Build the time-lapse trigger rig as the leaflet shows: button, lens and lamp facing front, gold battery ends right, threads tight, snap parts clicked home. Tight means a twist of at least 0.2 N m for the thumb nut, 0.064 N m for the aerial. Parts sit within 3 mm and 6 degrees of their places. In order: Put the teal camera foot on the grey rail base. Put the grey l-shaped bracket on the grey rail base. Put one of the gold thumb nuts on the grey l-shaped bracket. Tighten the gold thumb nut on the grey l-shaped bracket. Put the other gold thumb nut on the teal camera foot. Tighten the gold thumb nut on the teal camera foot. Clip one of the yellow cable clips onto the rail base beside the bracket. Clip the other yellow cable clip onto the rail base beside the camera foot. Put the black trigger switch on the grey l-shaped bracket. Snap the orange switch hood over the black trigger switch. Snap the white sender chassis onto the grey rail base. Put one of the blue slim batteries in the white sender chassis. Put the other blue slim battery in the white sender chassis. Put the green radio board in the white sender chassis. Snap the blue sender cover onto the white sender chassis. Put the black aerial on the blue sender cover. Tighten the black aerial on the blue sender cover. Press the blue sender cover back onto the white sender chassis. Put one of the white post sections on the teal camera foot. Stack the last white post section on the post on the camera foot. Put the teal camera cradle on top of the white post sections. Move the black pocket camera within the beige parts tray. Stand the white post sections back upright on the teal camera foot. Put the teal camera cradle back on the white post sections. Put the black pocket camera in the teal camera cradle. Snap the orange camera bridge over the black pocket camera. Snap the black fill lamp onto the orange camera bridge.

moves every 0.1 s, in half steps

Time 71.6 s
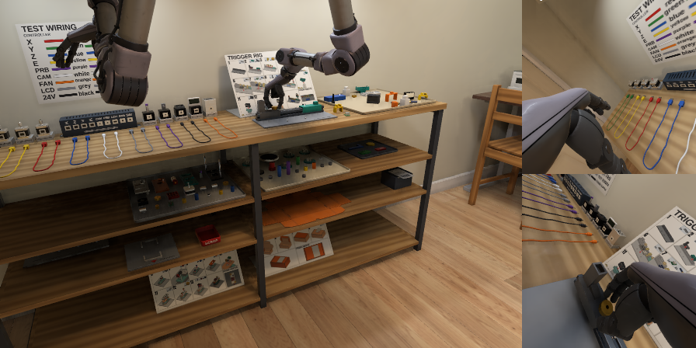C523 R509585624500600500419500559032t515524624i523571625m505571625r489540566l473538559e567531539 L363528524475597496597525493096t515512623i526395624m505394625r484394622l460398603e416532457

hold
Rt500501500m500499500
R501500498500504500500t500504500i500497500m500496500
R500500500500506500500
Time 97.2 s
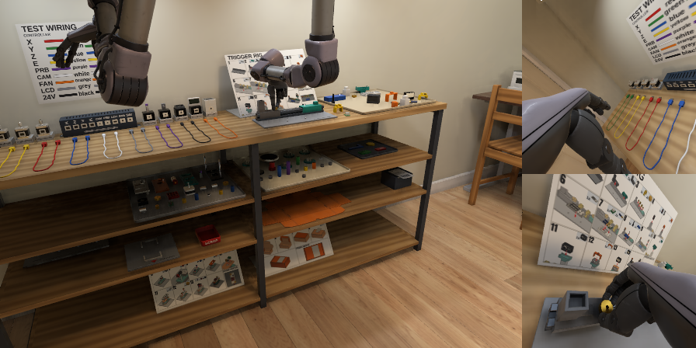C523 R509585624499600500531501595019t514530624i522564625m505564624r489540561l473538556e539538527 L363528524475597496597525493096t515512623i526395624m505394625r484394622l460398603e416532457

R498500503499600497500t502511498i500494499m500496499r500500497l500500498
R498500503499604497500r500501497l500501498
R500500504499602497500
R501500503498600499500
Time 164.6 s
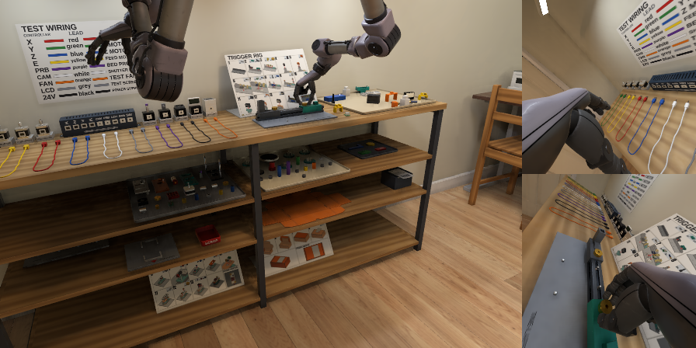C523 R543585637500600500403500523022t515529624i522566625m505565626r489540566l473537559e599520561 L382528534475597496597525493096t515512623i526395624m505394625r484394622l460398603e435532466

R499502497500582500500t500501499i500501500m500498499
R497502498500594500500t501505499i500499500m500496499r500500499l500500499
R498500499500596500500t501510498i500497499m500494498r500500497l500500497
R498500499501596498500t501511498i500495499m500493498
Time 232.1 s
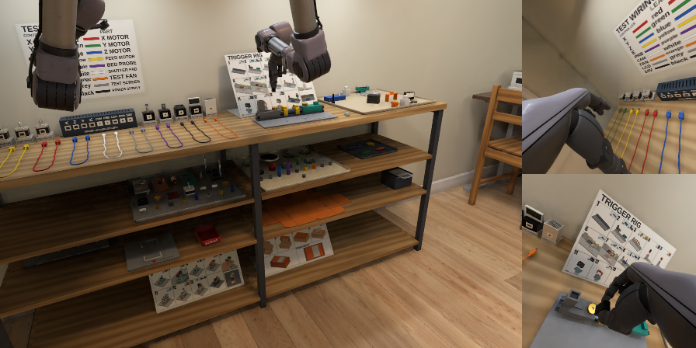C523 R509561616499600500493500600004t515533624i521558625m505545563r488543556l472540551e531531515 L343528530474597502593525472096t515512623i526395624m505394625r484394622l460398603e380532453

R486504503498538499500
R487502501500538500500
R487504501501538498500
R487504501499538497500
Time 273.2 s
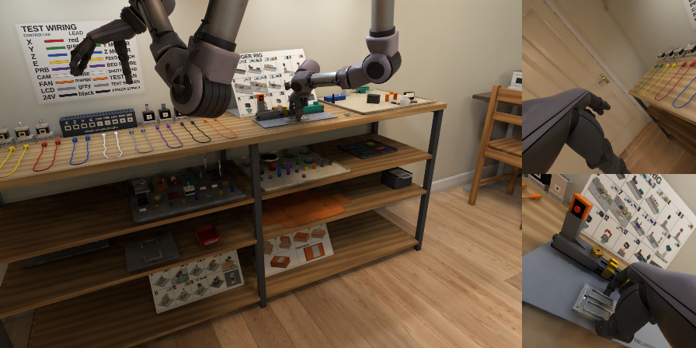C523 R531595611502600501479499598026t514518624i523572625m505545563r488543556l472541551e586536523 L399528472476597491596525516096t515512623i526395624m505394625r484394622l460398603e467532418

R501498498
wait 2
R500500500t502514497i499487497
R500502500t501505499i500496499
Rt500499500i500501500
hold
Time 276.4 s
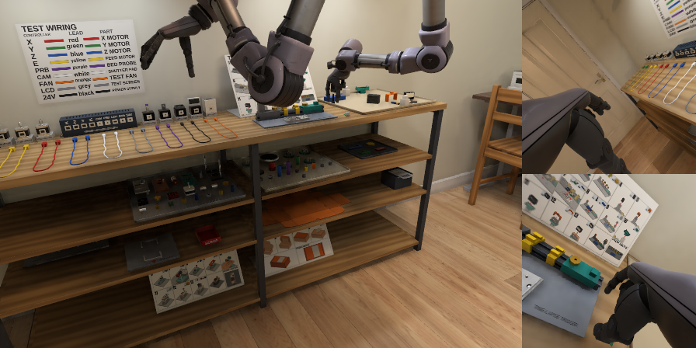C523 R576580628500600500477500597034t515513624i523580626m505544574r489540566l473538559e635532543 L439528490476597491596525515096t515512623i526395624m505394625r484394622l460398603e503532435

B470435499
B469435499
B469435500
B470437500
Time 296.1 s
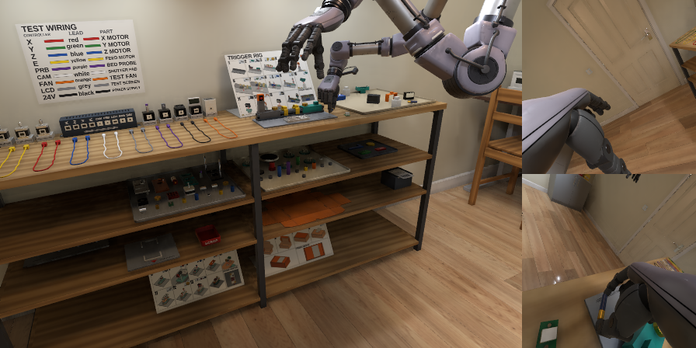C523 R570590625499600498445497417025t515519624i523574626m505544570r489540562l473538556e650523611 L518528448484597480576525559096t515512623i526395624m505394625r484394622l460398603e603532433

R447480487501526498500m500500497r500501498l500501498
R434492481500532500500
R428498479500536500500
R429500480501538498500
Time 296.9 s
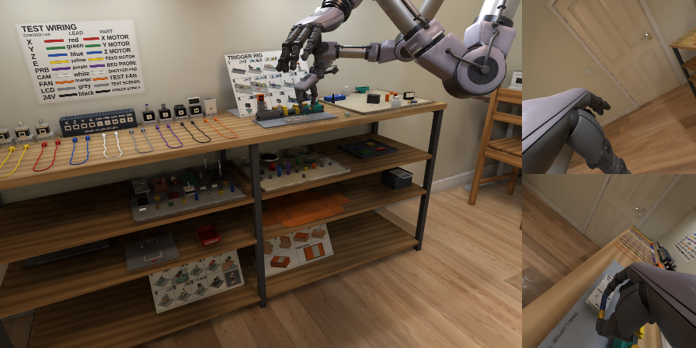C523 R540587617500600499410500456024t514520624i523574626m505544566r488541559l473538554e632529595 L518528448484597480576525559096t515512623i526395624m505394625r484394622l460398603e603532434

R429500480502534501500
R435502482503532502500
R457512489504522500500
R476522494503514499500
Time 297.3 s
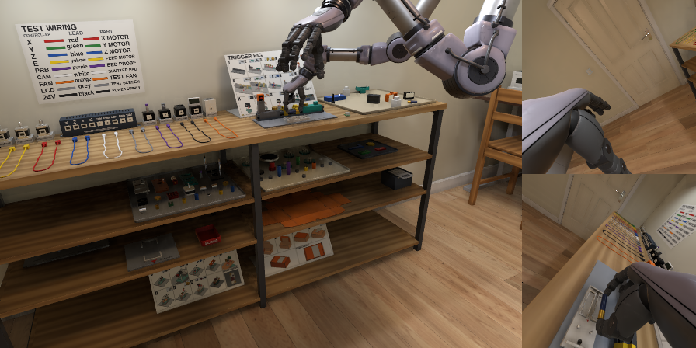C523 R528588614500600500403500476024t514520624i523574626m505544566r488541559l473538554e622529587 L518528448484597480576525559096t515512623i526395624m505394625r484394622l460398603e603532434

R491516499
R498506499
hold
R500500500t502506499r500501499
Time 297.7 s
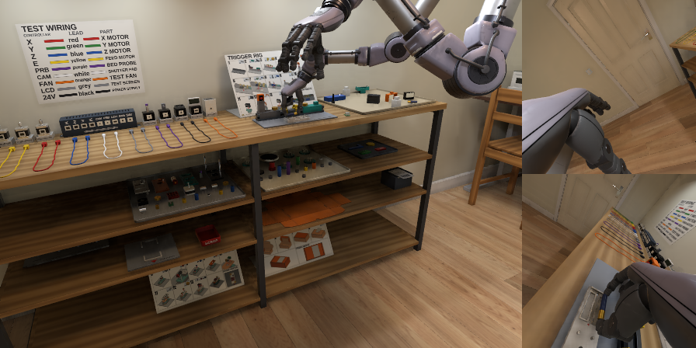C523 R526590613500600500402500479024t514520624i523574626m505544566r488541559l473538554e621529585 L518528448484597480576525559096t515512623i526395624m505394625r484394622l460398603e603532433

hold
R500500500500504500500
R502502501500508500500
R503504499500508500500
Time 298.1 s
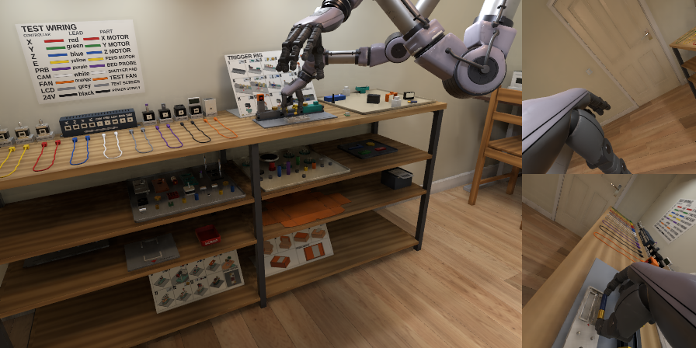C523 R526590613500600501402500482025t515519624i523574626m505544566r488542559l473538554e621529585 L518528448484597480576525559096t515512623i526395624m505394625r484394622l460398603e603532433

R503504499500508500500
hold
R500502500
hold
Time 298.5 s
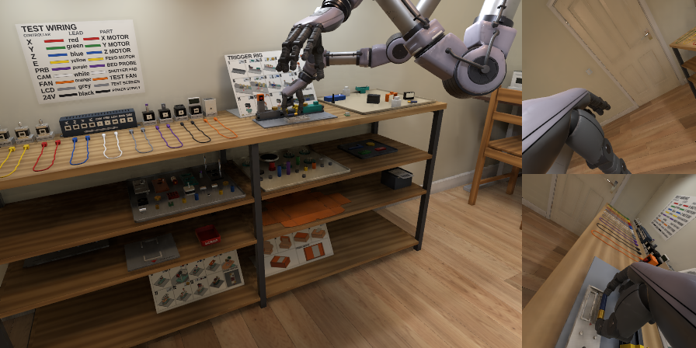C523 R527591613500600501401500485025t515519624i523574626m505544566r488542559l473538554e622529584 L518528448484597480576525559096t515512623i526395624m505394625r484394622l460398603e603532433

hold
R502502501501498503500
R501502503501496503500
R501506503499496502500
R499506502
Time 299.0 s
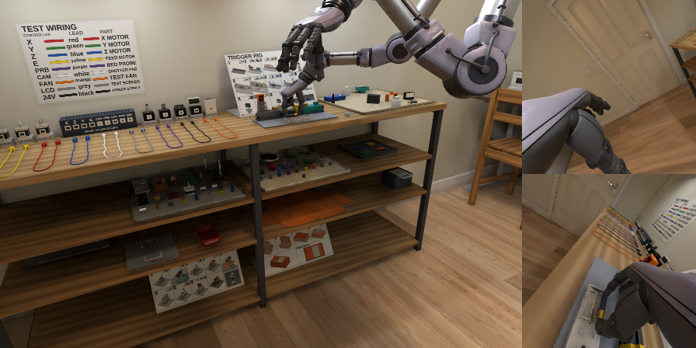C523 R527591614499600501401499483025t515519624i523574626m505544566r488542559l473538554e622529585 L518528448484597480576525559096t515512623i526395624m505394625r484394622l460398603e603532433

hold
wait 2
Rt500503500i500497500
R501498498t499500500i500499500
Rt500499500i500501500
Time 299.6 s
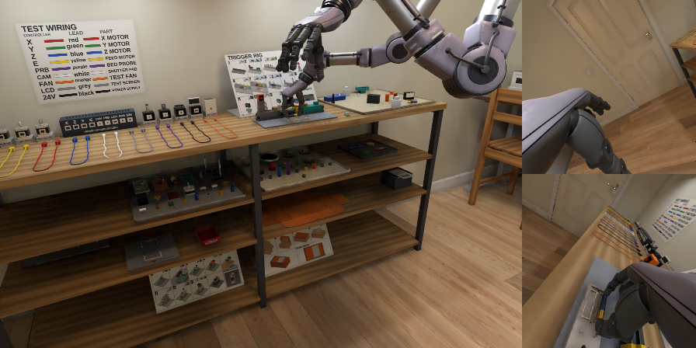C523 R527592614498600500401499483026t514519624i523575626m505544566r488542559l473538554e622529585 L518528448484597480576525559096t515512623i526395624m505394625r484394622l460398603e603532433

hold
Rt501499500i500501500
Rt500499500i500501500
Rt500498500i500502500
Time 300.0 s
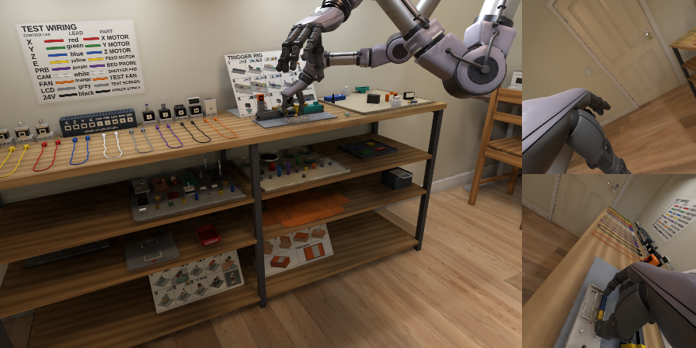C523 R527592614498600500401499483028t515517624i523576626m505544566r488542559l473538554e622529585 L518528448484597480576525559096t515512623i526395624m505394625r484394622l460398603e603532433

hold
Ri500502500
Ri500502500
Ri500503500
hold
R500492500
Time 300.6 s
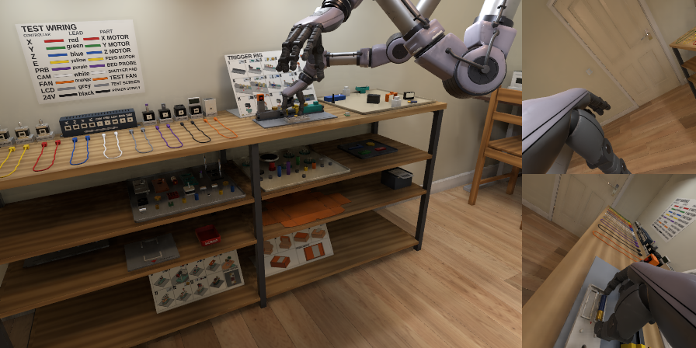C523 R527592614498600500402499483029t515516624i523577626m505544566r488542559l473538554e622529585 L519528448484597480576525559096t515512623i526395624m505394625r484394622l460398603e603532433

R498478499i500503500
R499478502i500501500m500500502r500499502l500500501
R499488502i500499500m500500504r500499504l500499503
Ri500498500m500500506r500499505l500499504
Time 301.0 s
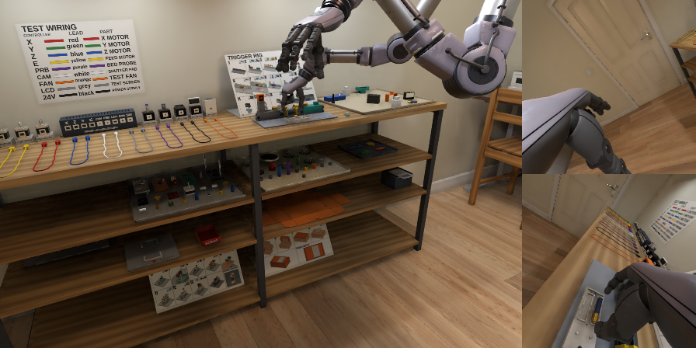C523 R527588614499600500401499483030t515516624i523579626m505543569r489541561l473538556e623529585 L518528448484597480576525559096t515512623i526395624m505394625r484394622l460398603e603532433

Rm500500505r500499505l500499504
hold
R503490502500498500500t500496500i500503500m500500502
R510476507500492500500r500500501
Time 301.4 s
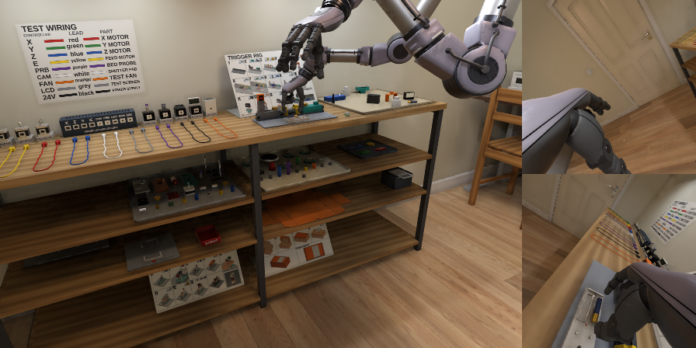C523 R527586614498600500402498482032t515514624i523579626m505543574r489540565l473537559e623529585 L518528448484597480576525559096t515512623i526395624m505394625r484394622l460398603e603532433

R520460513501488498500
R527448517499484497500
R525446516499482497500
R520458513498486499500
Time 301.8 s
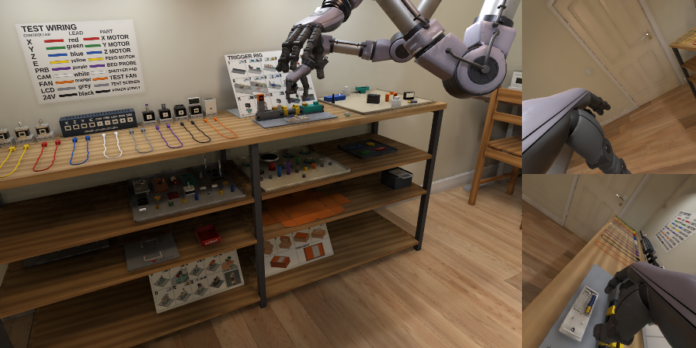C523 R532576617499600501404500471035t515512624i524580626m505543574r489540566l473537559e627529592 L518528448484597480576525559096t515512623i526395624m505394625r484394622l460398603e603532433

R512472508498492499500
hold
hold
hold
hold
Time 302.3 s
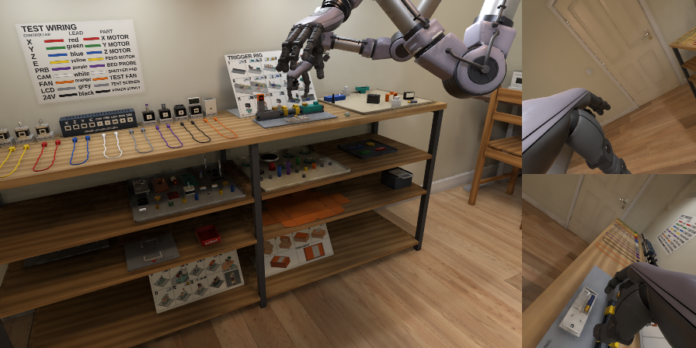C523 R533574618500600500405500468035t515512624i524580626m505543574r489540566l473537559e629528594 L518528448484597480576525559096t515512623i526395624m505394625r484394622l460398603e603532433

R500500500 B500500497
B501500491
B501499481
B502499471
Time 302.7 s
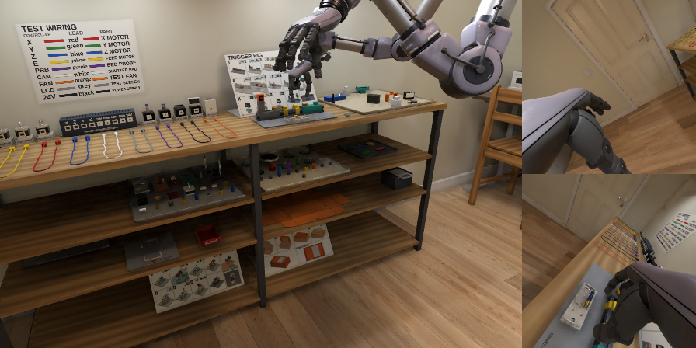C523 R536574621500600500404500471035t515512624i524581626m505543574r489540566l473537559e631528595 L517528452483597481578525557096t515512623i526395624m505394625r484394622l460398603e601532435

B502499460
B503499452
B503498443
B504497436
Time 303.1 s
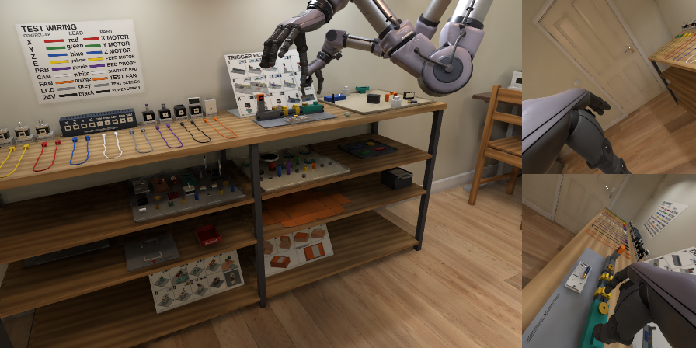C523 R552574637500600500401500484035t515512624i524581626m505543574r489540566l473537559e642528598 L510528472481597483585525546096t515512623i526395624m505394625r484394622l460398603e591532444

B504497430
B504498426
B505498421
B505497420
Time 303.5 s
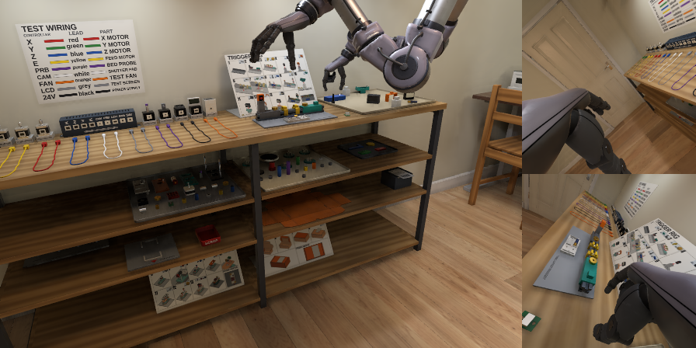C523 R582574657500600500400500506035t515512624i524581626m505543574r489540566l473537559e661528599 L505528505478597487593525526096t515512623i526395624m505394625r484394622l460398603e578532460

B505497418
B505497419
B505497420
B504497423
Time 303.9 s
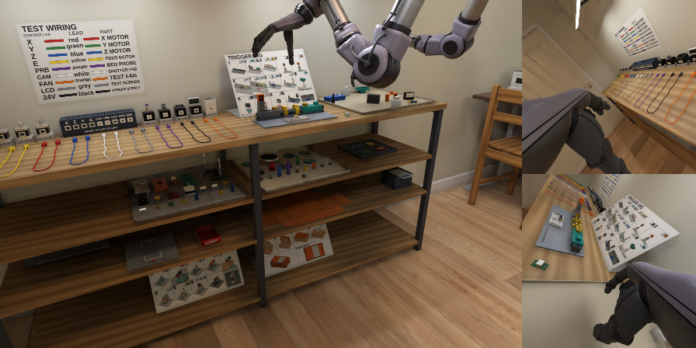C523 R618574671500600500405500530035t515512624i524581626m505543574r489540566l473537559e682528596 L507528542475597493597525504096t515512623i526395624m505394625r484394622l460398603e567532481

B504498426
B504498432
B504498440
B503498447
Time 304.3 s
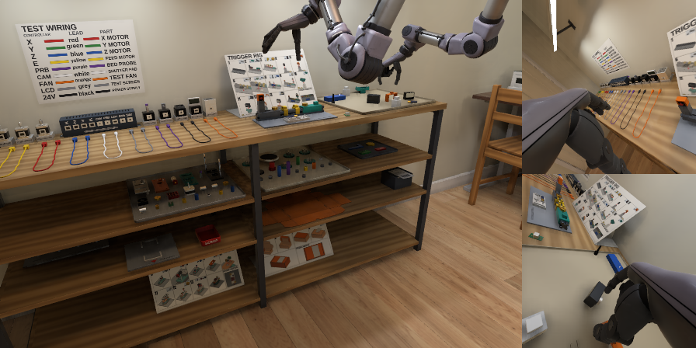C523 R651574675500600500413500549035t515512624i524581626m505543574r489540566l473537559e698528589 L516528572474597498595525484096t515512623i526395624m505394625r484394622l460398603e563532500

B502498456
B502499465
B502499474
B501500484
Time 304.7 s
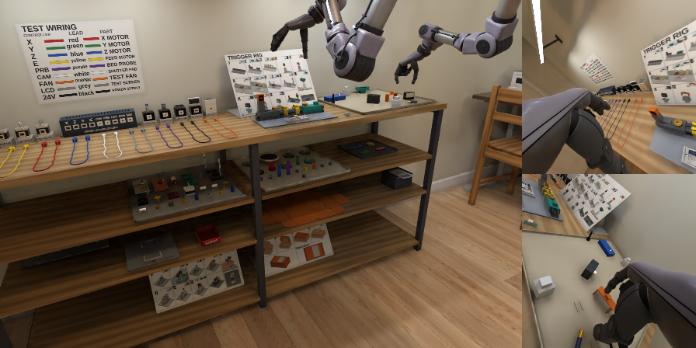C523 R669574675500600500419500558035t515512624i524581626m505543574r489540566l473537559e706528584 L524528587474597501593525473096t515512623i526395624m505394625r484394622l460398603e562532510

hold
hold
hold
hold
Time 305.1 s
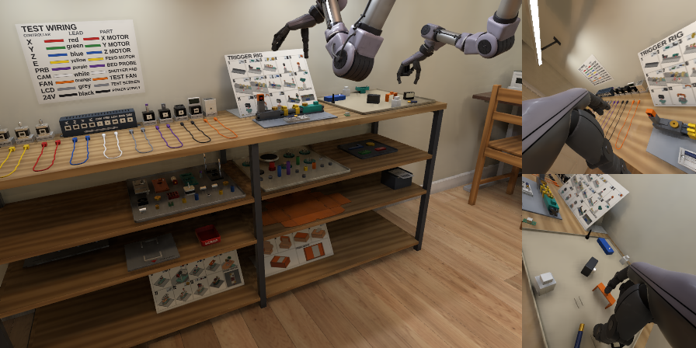C523 R671574675500600500419500559035t515512624i524581626m505543574r489540566l473537559e707528584 L524528588474597502593525472096t515512623i526395624m505394625r484394622l460398603e562532511

hold
R509516497500496500500
R519534493500490500500
R529552488500484500500
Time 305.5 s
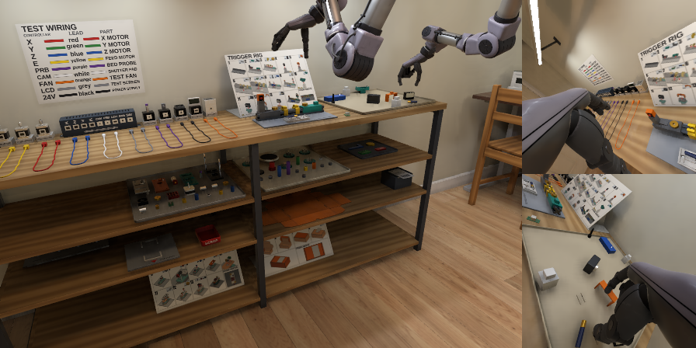C523 R672577674500600500417500556035t515512624i524581626m505543574r489540566l473537559e708528584 L524528588474597502593525472096t515512623i526395624m505394625r484394622l460398603e562532511

R532562487502480501500
R526556489502484501500
R514540493502492501500
R507520497
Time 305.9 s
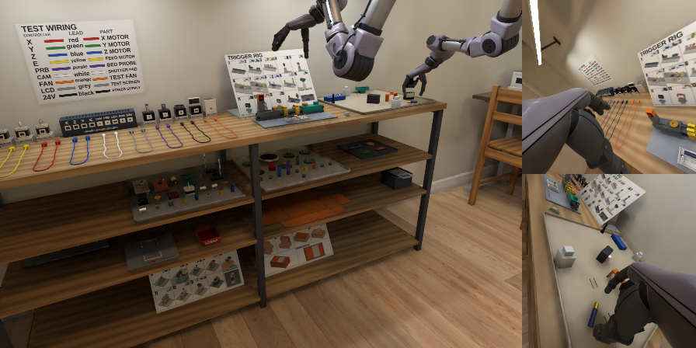C523 R677588672499600501412499547035t515512624i524581626m505543574r489540566l473537559e711527584 L524528588475597502593525472096t515512623i526395624m505394625r484394622l460398603e562532511

R503506499500498500500
hold
hold
R497516501501498503500
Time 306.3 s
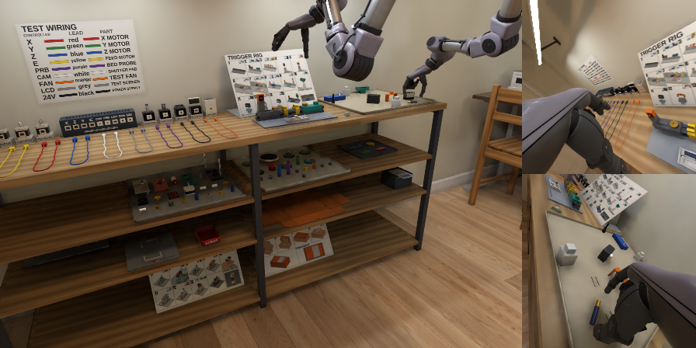C523 R678589672499600501411499546035t515512624i524581626m505543574r489540566l473537559e711527584 L524528588474597502593525472096t515512623i526395624m505394625r484394622l460398603e562532511

R497532501501496503500
R497536501
R499530502
R500518500
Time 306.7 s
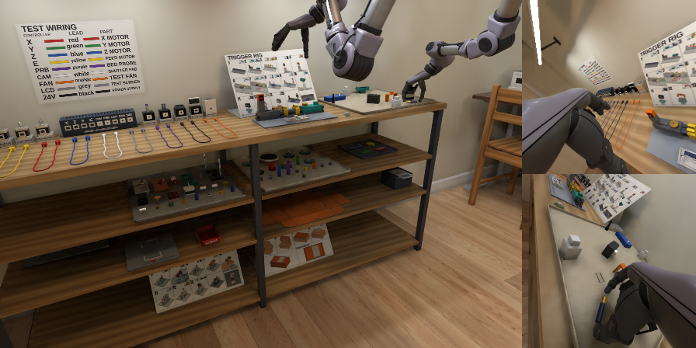C523 R677596672498600501410498544035t515512624i524581626m505543574r489540566l473537559e709526586 L524528588474597502593525472096t515512623i526395624m505394625r484394622l460398603e562532511

hold
hold
R499504497502502501500t499503500i500498500
R499502497501504503500t499506500i499495500
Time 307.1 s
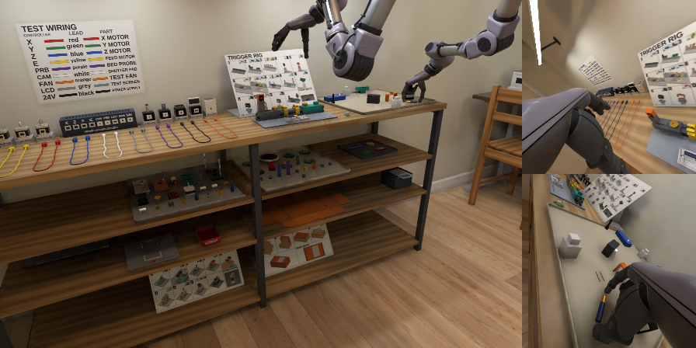C523 R678596673498600501410498545035t516512624i524580626m505543574r489540566l473537559e708527586 L524528588474597502593525472096t515512623i526395624m505394625r484394622l460398603e562532511

Rt499510500i499492500
Rt500511500i499495500
Rt500504500i499495500
R499504497500502500500t501500500i500497500
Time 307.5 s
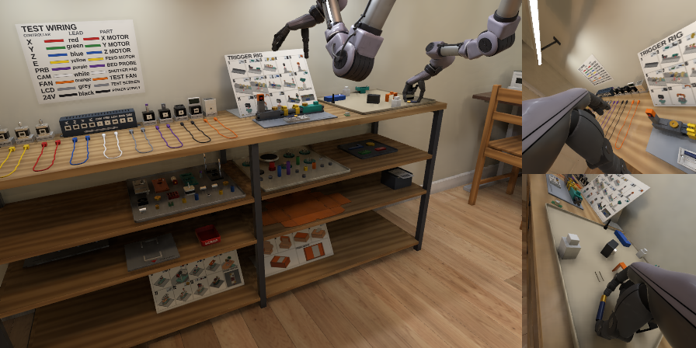C523 R678596672498600501411498546026t514518625i523574626m505543574r489540566l473537559e709527586 L524528588475597502593525472096t515512623i526395624m505394625r484394622l460398603e562532511

Rt501504499i499493499m500500498r500500498l500501499
R499500497m500500497r500500497l500500498
R499484497t501506500i499493499m500500497l500500497
R499466497500502500500t501507500m500500497r500500497
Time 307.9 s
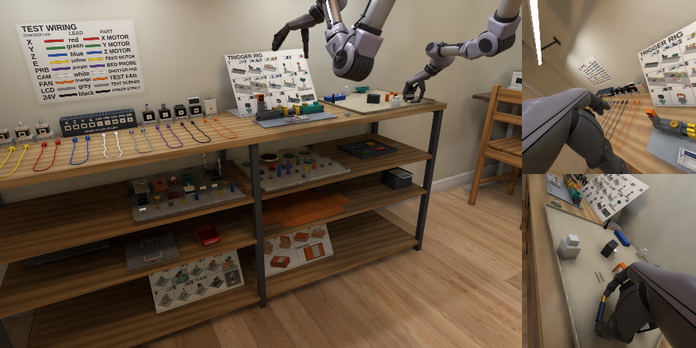C523 R677595672498600501412498547026t514517624i523572626m505543571r489540563l473537557e709527585 L524528588474597502593525472096t515512623i526395624m505394625r484394622l460398603e562532511

R504462498500512500500t501507499m500500497r500500497l500500498
R505474496499524502500m500500497l500501498
R507484493499532502500t501506499m500500497r500501498
R507486493500536500500
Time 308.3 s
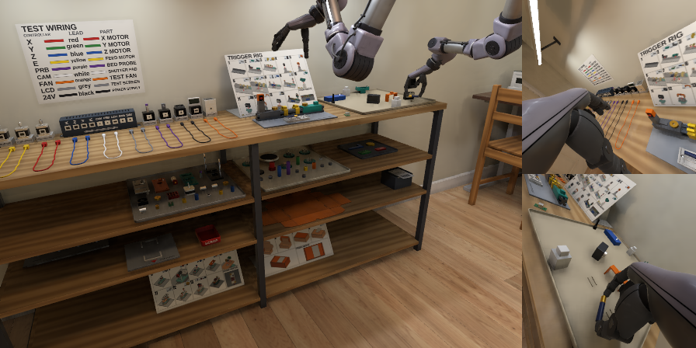C523 R678588671497600501420498560025t514518624i523572626m505544568r489541560l473538554e712529579 L524528588475597502593525472096t515512623i526395624m505394625r484394622l460398603e562532511

R507488493498536499500
R505488492498538499500
R507490493500538500500
R508490491500538500500
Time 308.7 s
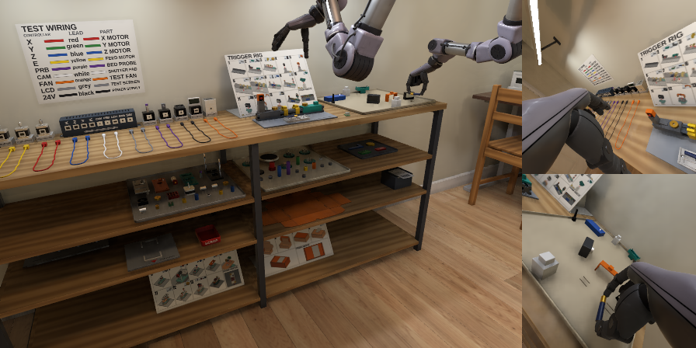C523 R680586670498600501439498579025t514518624i523572626m505543567r488541560l473538554e713532572 L524528588474597502593525472096t515512623i526395624m505394625r484394622l460398603e562532511

R507488493500536500500
R505488492500536500500
R507488493498538499500
R508490491498538499500
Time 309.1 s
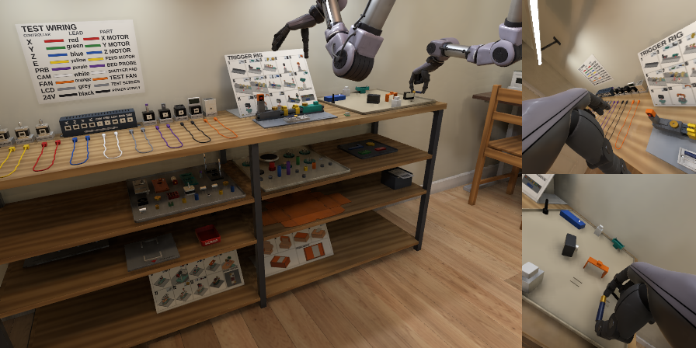C523 R682583668498600500463499593025t514518624i523572626m505543567r488541560l473538554e710534566 L524528588475597502593525472096t515512623i526395624m505394625r484394622l460398603e562532511

R507488493498538499500
R508488491498538499500
R507488493501538498500
R507488493501538498500
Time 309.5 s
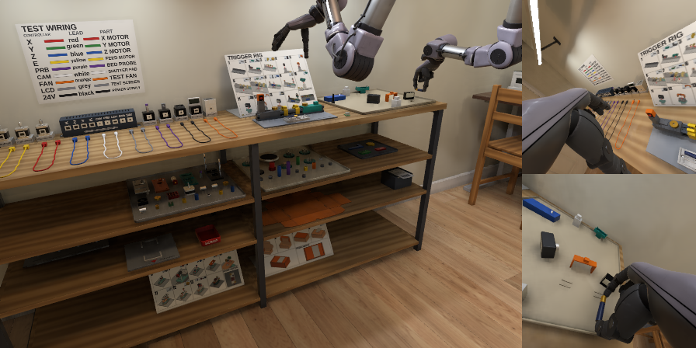C523 R683581666498600500487500599025t514518624i523572626m505543567r488541560l473538554e706536563 L524528588474597502593525472096t515512623i526395624m505394625r484394622l460398603e562532511

R505490492498538499500
R507488493498538499500
R507488493498536499500
R507488493498538499500
